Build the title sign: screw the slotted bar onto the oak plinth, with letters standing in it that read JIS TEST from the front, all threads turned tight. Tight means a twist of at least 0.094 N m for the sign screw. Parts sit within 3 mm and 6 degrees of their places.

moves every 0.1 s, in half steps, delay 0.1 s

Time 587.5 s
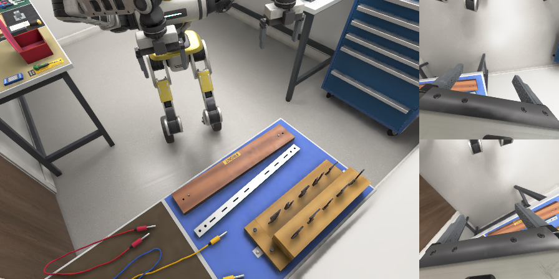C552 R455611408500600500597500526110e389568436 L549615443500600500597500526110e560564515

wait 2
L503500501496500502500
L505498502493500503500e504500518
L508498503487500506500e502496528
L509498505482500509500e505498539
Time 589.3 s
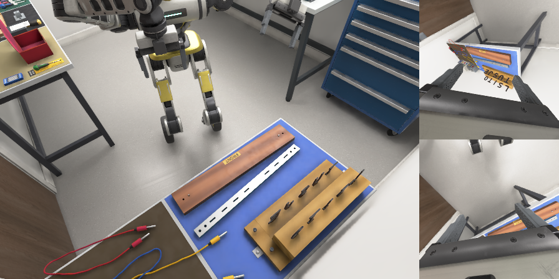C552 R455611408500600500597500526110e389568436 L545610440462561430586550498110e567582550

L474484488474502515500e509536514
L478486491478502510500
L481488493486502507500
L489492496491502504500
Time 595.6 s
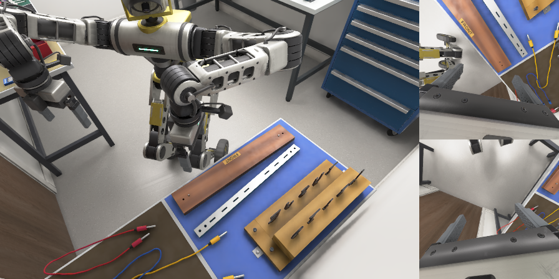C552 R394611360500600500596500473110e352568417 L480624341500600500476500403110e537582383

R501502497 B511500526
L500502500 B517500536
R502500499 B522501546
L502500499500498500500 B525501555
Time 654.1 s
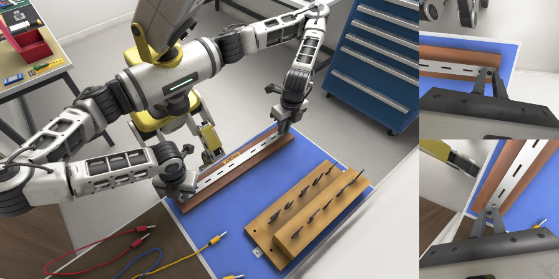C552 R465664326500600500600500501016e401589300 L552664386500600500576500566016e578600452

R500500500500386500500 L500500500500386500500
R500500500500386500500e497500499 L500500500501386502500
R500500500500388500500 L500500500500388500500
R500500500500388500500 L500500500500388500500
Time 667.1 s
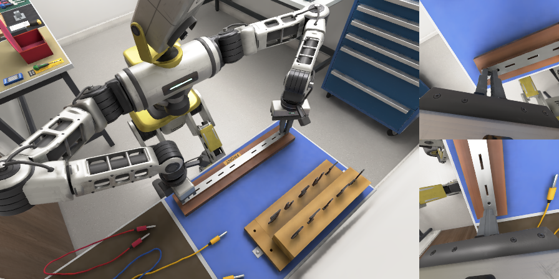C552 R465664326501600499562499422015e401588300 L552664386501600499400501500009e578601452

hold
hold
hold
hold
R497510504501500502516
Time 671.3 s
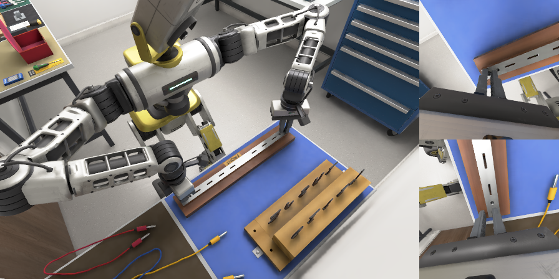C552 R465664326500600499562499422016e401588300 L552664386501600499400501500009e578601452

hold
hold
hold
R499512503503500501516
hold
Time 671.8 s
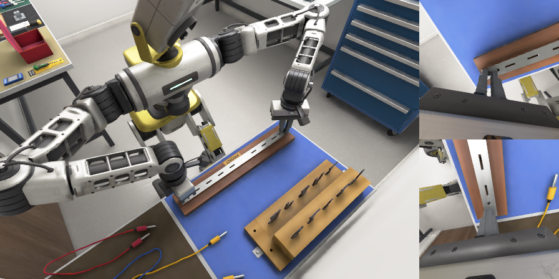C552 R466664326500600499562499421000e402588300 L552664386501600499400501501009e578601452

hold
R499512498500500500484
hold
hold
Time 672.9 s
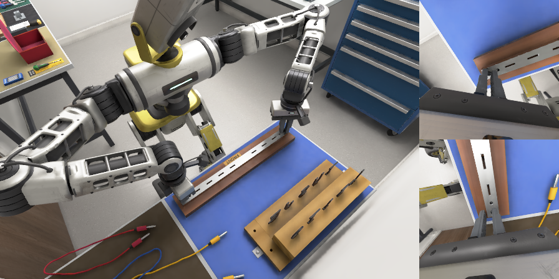C552 R465664326501600500562499421016e401588300 L552664386501600499400501500009e578601452

R500508500501498502484
hold
hold
hold
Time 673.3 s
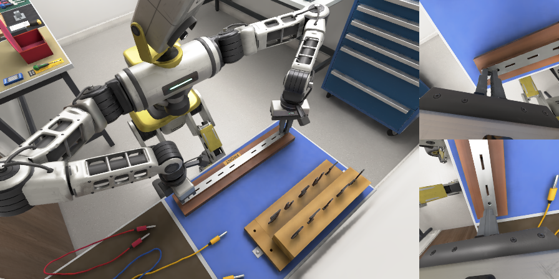C552 R465664326500600500563500422000e401588300 L552664386501600499400501501009e578601452

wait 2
R498508501500502500516
R498510501
R501510497500502500488
hold
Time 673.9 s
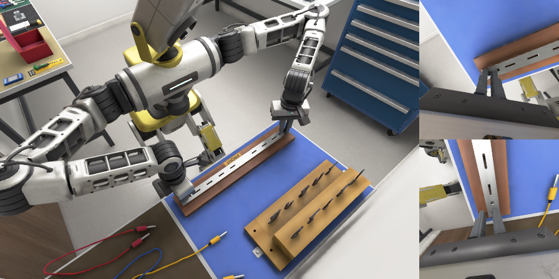C552 R465664326501600499562499422016e401588300 L552664386501600499400501500009e578601452

hold
hold
hold
R500512500501500502516
hold
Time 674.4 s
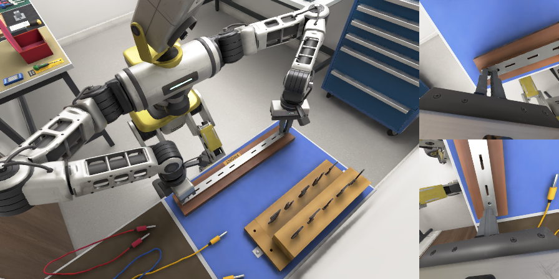C552 R465664326500600499562499421006e401588300 L552664386501600499400501501009e578601452

R500512500500500500494
hold
R500512500503500501500
hold
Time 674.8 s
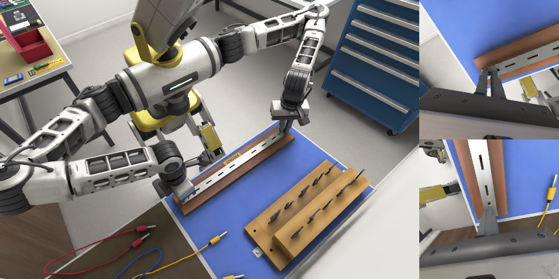C552 R466664326500600499562499421000e401588300 L552664386501600499400501501009e578601452

hold
R498508501501500502516
R498506501
hold
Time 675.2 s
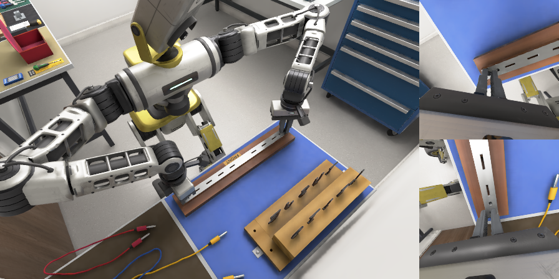C552 R465664326500600499562499421016e401588300 L552664386501600499400501500009e578601452

R500506500502500499484
hold
R498508501
hold
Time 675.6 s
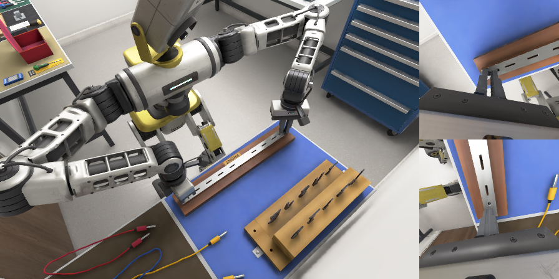C552 R465664326501600500562499421000e401588300 L552664386501600499400501501009e578601452

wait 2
R498508501501500502516
R498510501
R501510497500500500488
hold
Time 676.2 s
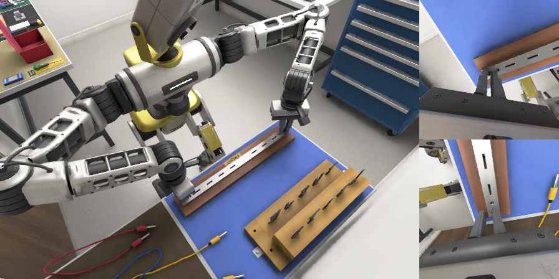C552 R465664326500600500562499421016e401588300 L552664386501600499400501500009e578601452

hold
hold
hold
R498512501501500502516
hold
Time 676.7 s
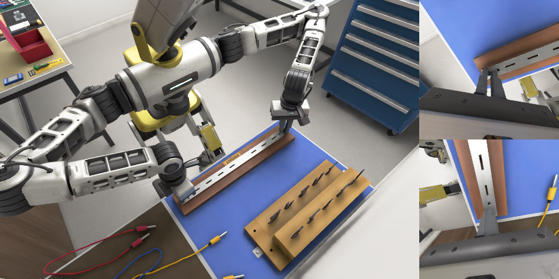C552 R465664326501600499562499421000e401588300 L552664386501600499400501501009e578601452

hold
R500512500501502502484
hold
hold
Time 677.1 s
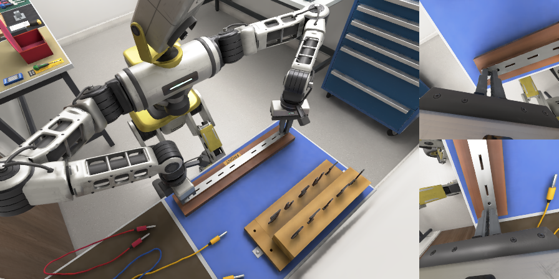C552 R466664326500600499561499421000e402588300 L552664386501600499400501501009e578601452

hold
hold
R498512501
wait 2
R498508501503500501516
R498506501
hold
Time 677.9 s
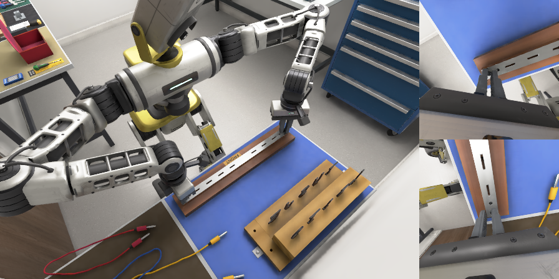C552 R465664326500600500562500421016e401588300 L552664386501600499400501500009e578601452

R499506498500498500484
hold
R498508501
hold
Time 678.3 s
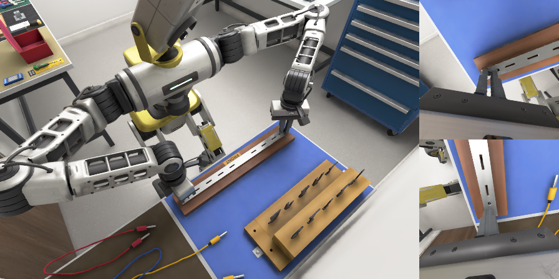C552 R465664326500600500562499422000e401588300 L552664386501600499400501501009e578601452

hold
hold
R500508500501500502516
R500510500
R500510500500500500494
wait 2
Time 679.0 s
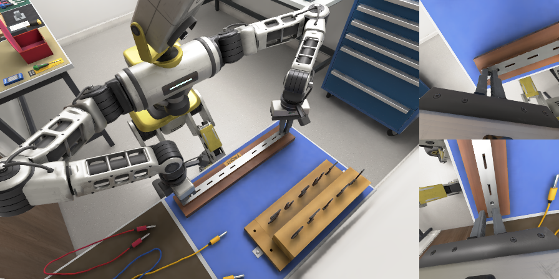C552 R466664326500600499562499422000e401588300 L552664386501600499400501501009e578601452

hold
hold
R498512501503502501516
hold
hold
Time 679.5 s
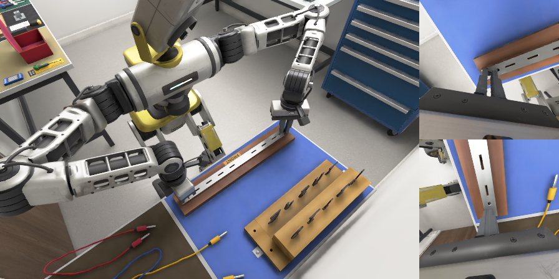C552 R465664326501600500562499421016e401589300 L552664386501600499400501500009e578601452

R499512498501500502484
hold
hold
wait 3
R498508501501500502516
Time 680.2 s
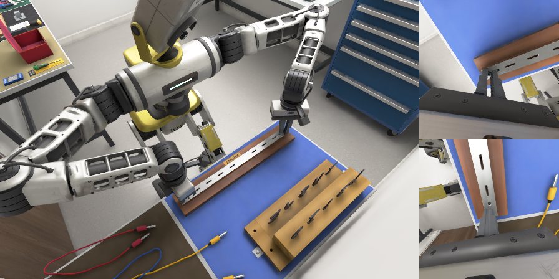C552 R465664326500600499562499421000e401589300 L552664386501600499400501501009e578601452

R498506501
hold
R500506500500500500484
hold
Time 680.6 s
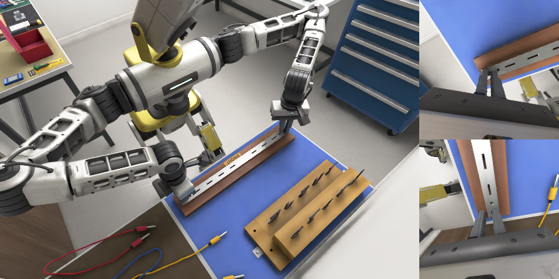C552 R465664326500600499562499422016e401588300 L552664386501600499400501500009e578601453

hold
R500508500
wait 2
R500508500503500501516
R500510500
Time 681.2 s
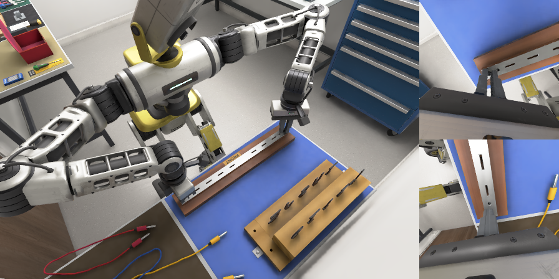C552 R465664326500600499562499422000e401588300 L552664386501600499400501501009e578601452

hold
R499510498500500500484
hold
hold
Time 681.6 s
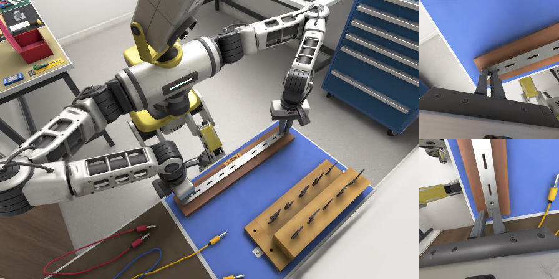C552 R465664326501600499562499422000e401589300 L552664386501600499400501501009e578601452

hold
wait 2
R498512501501500502516
hold
R501512497501500502484
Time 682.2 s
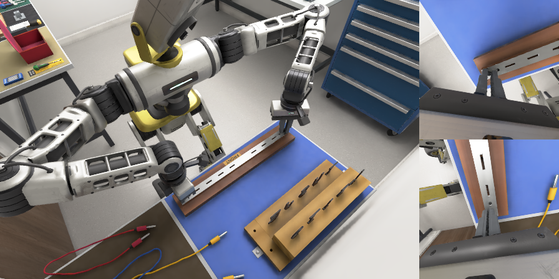C552 R465664326500600499562499422016e401589300 L552664386501600499400501500009e578601452

hold
R498512501503500501500
hold
hold
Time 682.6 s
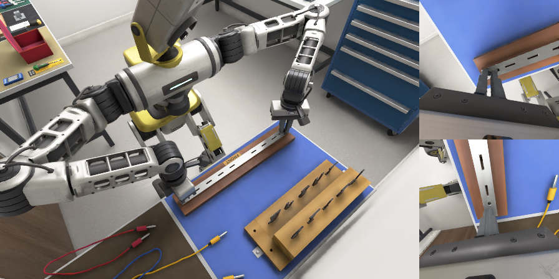C552 R466664326501600499562499422000e401589300 L552664386501600499400501501009e578601452

R498508501501500502516
R498506501
hold
R500506500500502500484
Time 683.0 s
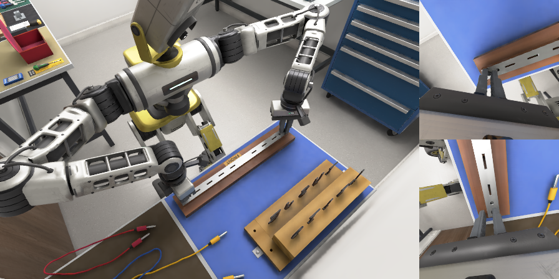C552 R465664326500600499562499422016e401589300 L552664386501600499400501500009e578601452

hold
hold
hold
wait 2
R500508500501500502516
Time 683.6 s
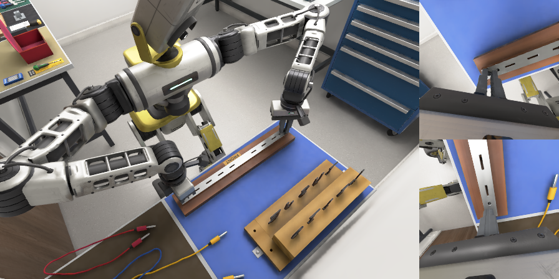C552 R465664326501600499562499421000e401589300 L552664386501600499400501501009e578601452

R500510500
hold
R499510498503500501484
hold
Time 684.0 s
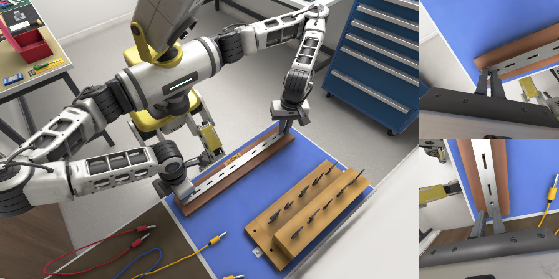C552 R465664326500600499562499421014e401589300 L552664386501600499400501500009e578601452

hold
R498510501
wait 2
R498512501500500500516
hold
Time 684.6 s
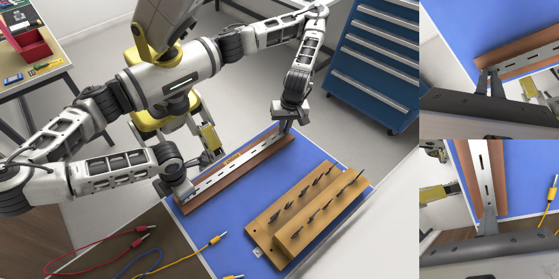C552 R465664326500600500562500421003e401589300 L552664386501600499400501501009e578601452

R501512497501500502484
hold
hold
hold
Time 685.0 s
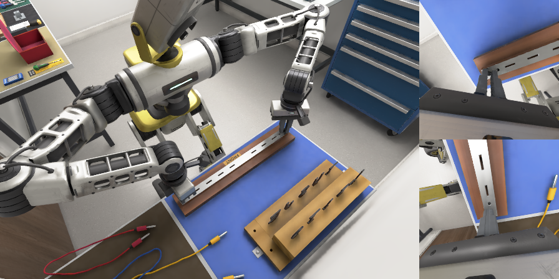C552 R466664326500600499562499422000e401589300 L552664386501600499400501501009e578601452

hold
R496508502502500499516
R496506502
R498506501501500502500
hold
R500508500501500502484
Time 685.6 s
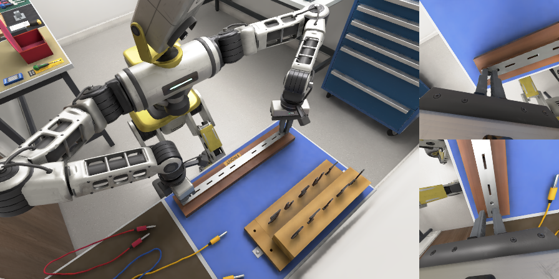C552 R465664326501600500562499422016e401589300 L552664386501600499400501500009e578601452

hold
R498508501
hold
hold
hold
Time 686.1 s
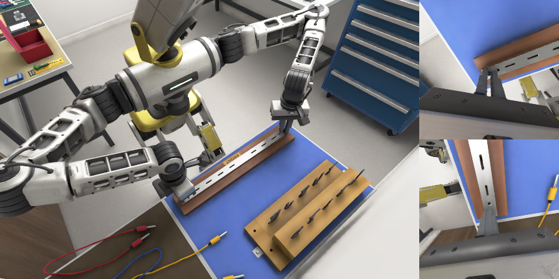C552 R465664326500600500562500422000e401589300 L552664386501600499400501501009e578601452

R500508500500502500516e503496501
R500510500
R501510497500502500491
hold
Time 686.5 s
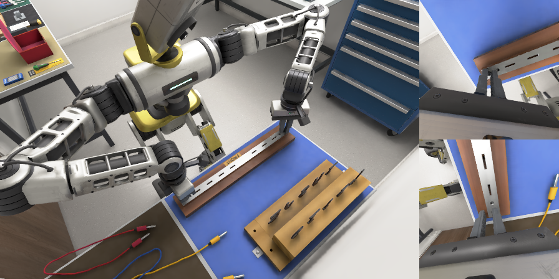C552 R465664326500600499561499421013e401588300 L552664386501600499400501500009e578601452

hold
hold
hold
R498512501501498502516
hold
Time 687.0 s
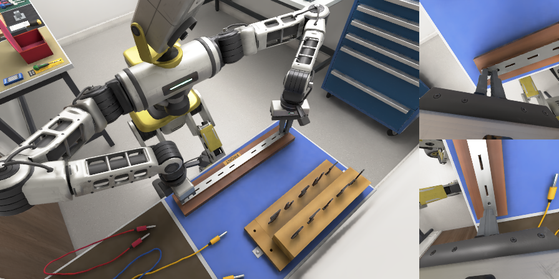C552 R465664326500600500562500421012e401588300 L552664386501600499400501500009e578601452

R501512497500500500488
hold
hold
hold
hold
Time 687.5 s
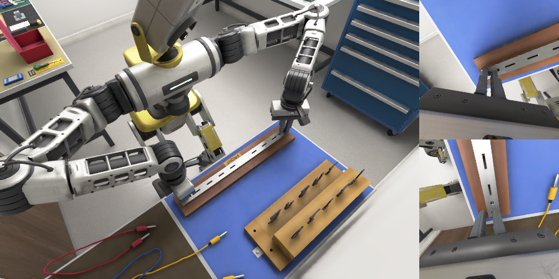C552 R466664326501600499562499421007e401588300 L552664386501600499400501501009e578601452

hold
hold
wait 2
R498508501503500501516
R498506501
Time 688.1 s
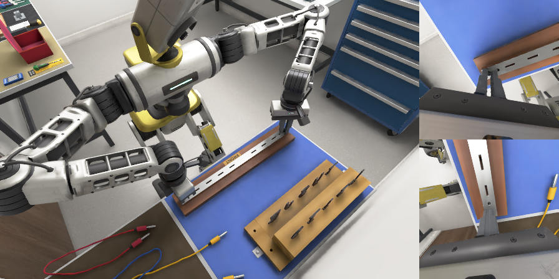C552 R465664326500600500562499421000e401588300 L552664386501600499400501501009e578601452

hold
R502506499500498500484
hold
R500508500
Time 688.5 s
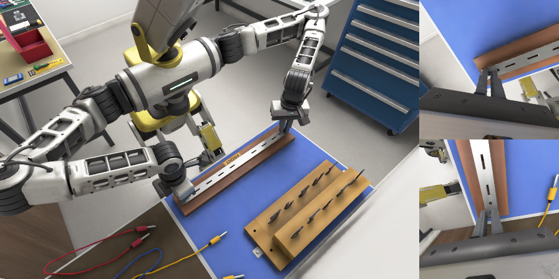C552 R465664326500600500562500422000e401588300 L552664386501600499400501501009e578601452

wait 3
R500508500500502500516
R500510500
hold
R501510497501502502484
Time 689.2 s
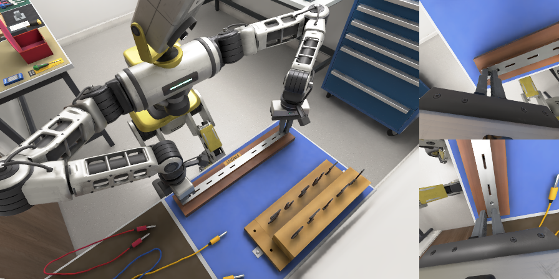C552 R465664326501600499562499421016e401588300 L552664385501600499400501500009e578601452

hold
hold
hold
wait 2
R498512501503498501516
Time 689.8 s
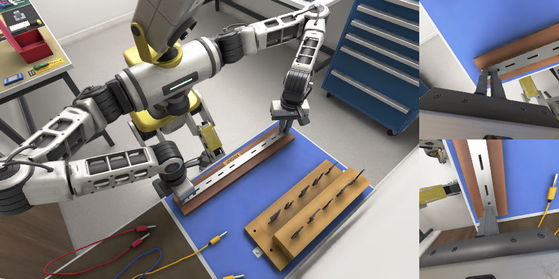C552 R465664326500600499561499421000e401588300 L552664386501600499400501501009e578601452

hold
R501512497500500500488
hold
hold
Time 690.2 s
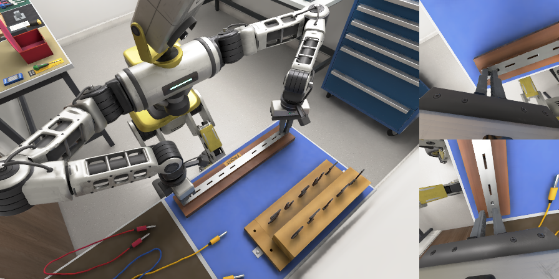C552 R466664326501600499562499421000e401588300 L552664386501600499400501501009e578601452

hold
hold
R498508501501500502516
R498506501
hold
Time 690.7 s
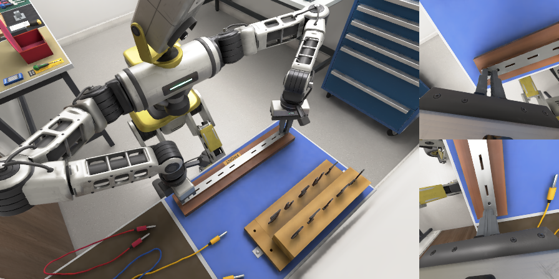C552 R465664326500600499562499422016e401588300 L552664386501600499400501500009e578601452

R500506500
R500508500502500499484
hold
hold
hold
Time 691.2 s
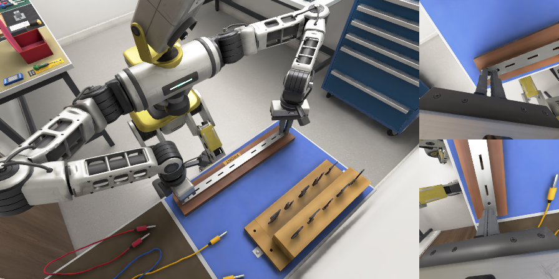C552 R465664326501600500562499422000e401588300 L552664386501600499400501501009e578601452

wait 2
R500508500501500502516
R500510500
R503510496500502500485
hold
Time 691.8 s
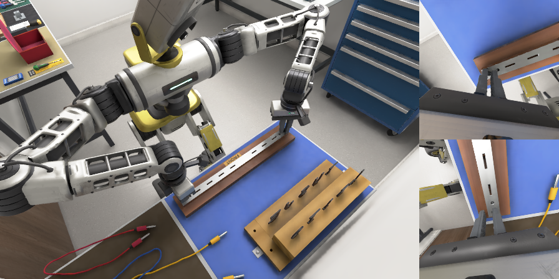C552 R465664326500600499562499421010e401588300 L552664386501600499400501500009e578601452

hold
hold
hold
R498512501500500500516
hold
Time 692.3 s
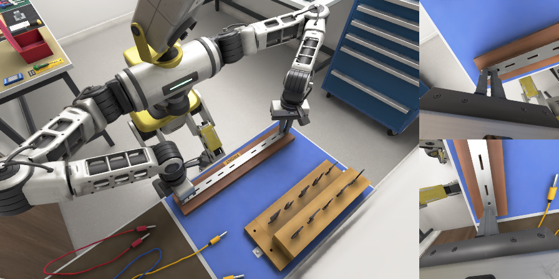C552 R465664326500600499561499421000e401588300 L552664386501600499400501501009e578601452

R501512497500500500488
hold
hold
hold
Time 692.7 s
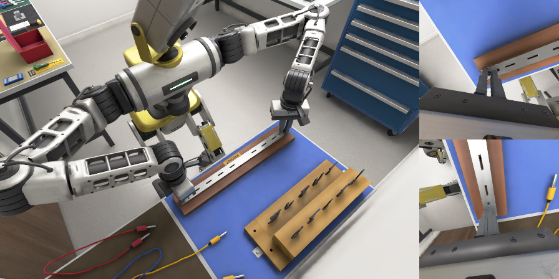C552 R465664326501600499562499421000e401588300 L552664386501600499400501501009e578601452

hold
R498508501503500501516
R498506501
hold
R500506500501500502484
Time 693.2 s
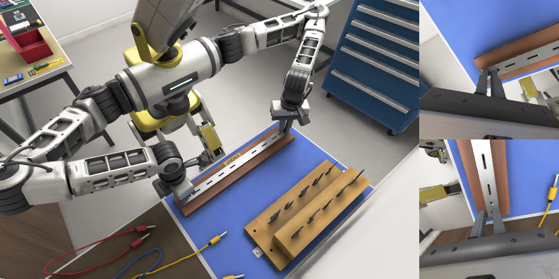C552 R465664326501600500562500421016e401588300 L552664386501600499400501500009e578601453

hold
R500508500
hold
hold
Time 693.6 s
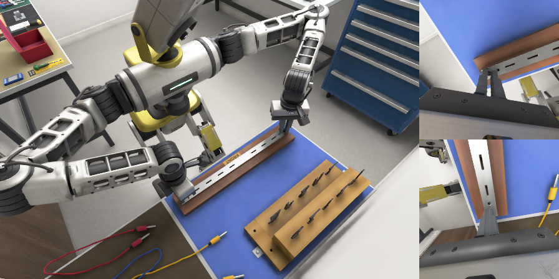C552 R465664326500600500562500421000e401588300 L552664386501600499400501501009e578601452

hold
R500508500500500500516
R500510500
R501510497500500500485
hold
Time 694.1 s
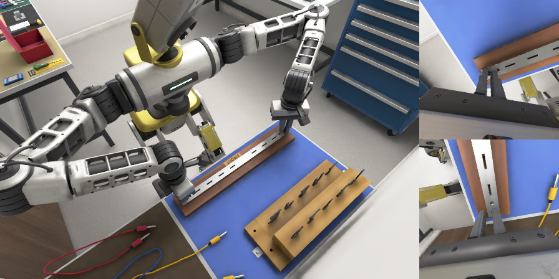C552 R465664326500600499562499421010e401588300 L552664386501600499400501500009e578601452

hold
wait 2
R500512500500500500516
hold
R500512500501500502495
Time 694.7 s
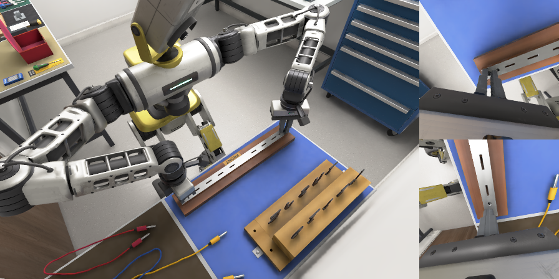C552 R465664326500600499562499422015e401588300 L552664386501600499400501500009e578601452

hold
hold
R498512501
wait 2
R498508501502502499516
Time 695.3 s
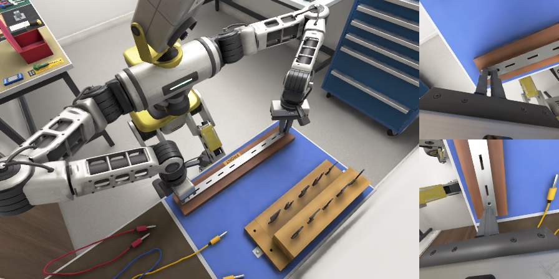C552 R466664326500600499562499422000e402588300 L552664386501600499400501501009e578601452

R498506501
R498506501501500502500
R499506498501500502484
hold
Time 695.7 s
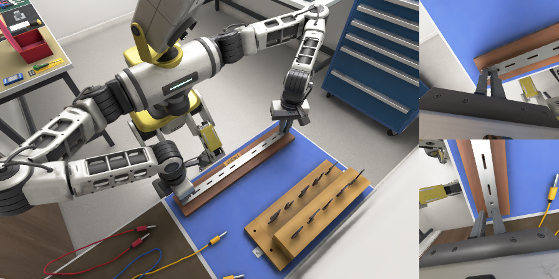C552 R465664326500600499562499421014e401588300 L552664386501600499400501500009e578601452

R500508500
hold
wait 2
R500508500500498500516
R500510500
